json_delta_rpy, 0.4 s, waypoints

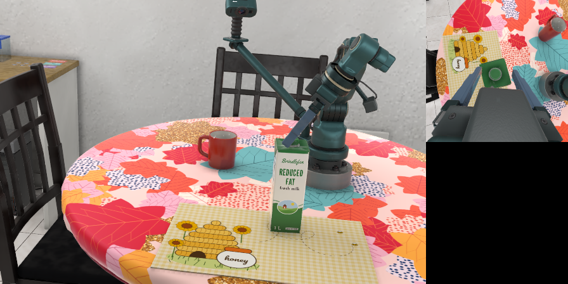R 294 136 220, 22 -47 -85, -87 -48 4, 70. Camera 1133 880 586, -60 -72 -33, -78 62 5

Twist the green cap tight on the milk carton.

{"arm": {"position": {"x": -7.2, "y": -0.1, "z": 9.2}, "rotation": {"roll": 0.3, "pitch": -0.3, "yaw": 11.7}}}
